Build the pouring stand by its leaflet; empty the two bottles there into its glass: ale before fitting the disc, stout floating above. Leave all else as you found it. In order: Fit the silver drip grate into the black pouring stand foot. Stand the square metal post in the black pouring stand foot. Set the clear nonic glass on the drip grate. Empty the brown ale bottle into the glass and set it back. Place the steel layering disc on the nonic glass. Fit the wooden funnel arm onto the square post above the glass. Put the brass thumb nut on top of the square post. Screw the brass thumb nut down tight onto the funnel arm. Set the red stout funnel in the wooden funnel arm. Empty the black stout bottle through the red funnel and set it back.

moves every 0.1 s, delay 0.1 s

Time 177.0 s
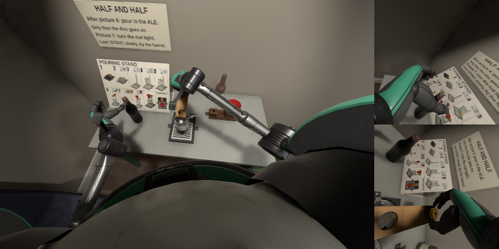C561 R496611360526589537426494567039t515520624i524574626m506574625r490540560l478540554e571589283 L421602332511527596599502488088t515505624i521402626m504402625r487402621l472403606e424595201 E486560

R501499500495500503500r500500502l500500502
R501500501493500505500r500500502
R501500501492500506500r500500502
R502500501492500507500r500500502l501500501
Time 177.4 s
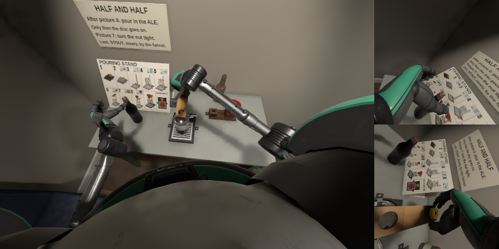C561 R496611359523592532426495567040t515519624i524575626m506575626r490540564l478540558e571589284 L421602332511527596599502488088t515505624i521402626m504402625r487402621l472403606e424595201 E486560

R502499501492499507500
R502500501492499506500
R501500501491500506500l500499501
R501500502491500506500
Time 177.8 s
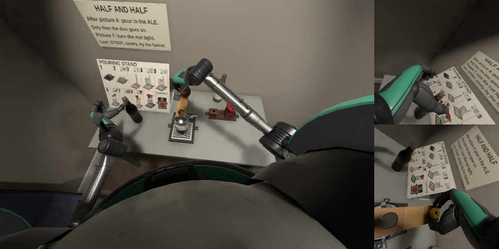C561 R496611359514597521426496567040t515519624i524575626m506575626r490540566l479540559e572589284 L421602332511527596599502488088t515505624i521402626m504402625r487402621l472403606e424595201 E486560

R501500501492500507500
R502500501492500506500
R502500501492500506500
R501499501494498505500
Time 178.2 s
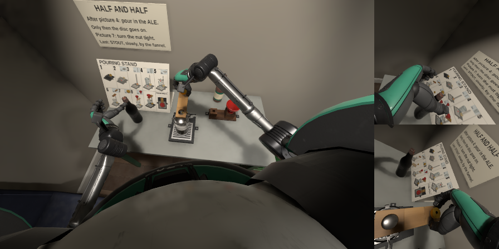C561 R496612359505599509426497567040t515519624i524575626m506575626r490540566l478539560e572588285 L421602332511527596599502488088t515505624i521402626m504402625r487402621l472403606e424595201 E486560

R501500501497494503500
R500500500499483500500
R500499500500468498500
R500498500500458498500
